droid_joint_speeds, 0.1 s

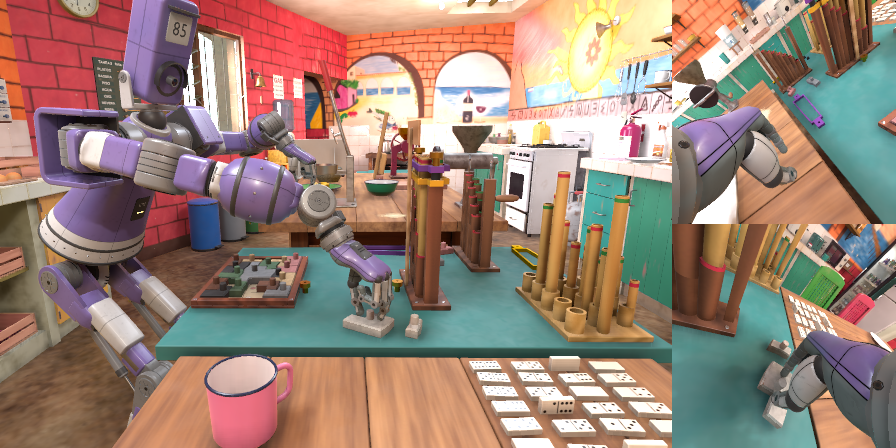R joints 119 24 -107 45 73 -45 48, 755 -235 794, 0 0 -100, 97 -23 0, 14, tips 15 26 125, 15 68 126, 6 43 74, -10 40 66. L joints 62 86 -15 140 67 -84 60, 421 300 951, 0 0 -100, -99 -16 0, 14, tips 15 -26 125, 15 -67 125, 6 -44 74, -10 -40 66. Torso joints 330. Base. Camera 901 -939 1128, -28 93 -22, 96 29 -1

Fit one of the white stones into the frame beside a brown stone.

[0.00, 0.00, 0.00, 0.00, 0.00, 0.00, 0.00, 0.94, 0.000, 0.030, 0.000, 0.000, -0.020, 0.000, 0.000, 0.000, 0.000, 0.000, 0.000, 0.000, 0.00, 0.00, 0.00, 0.00, 0.00, 0.00, 0.00, 0.85, 0.000, 0.000, 0.000, 0.000, 0.000, 0.000, 0.000, 0.000, 0.000, 0.000, 0.000, 0.000, 0.000, 0.000, 0.000, 0.00]
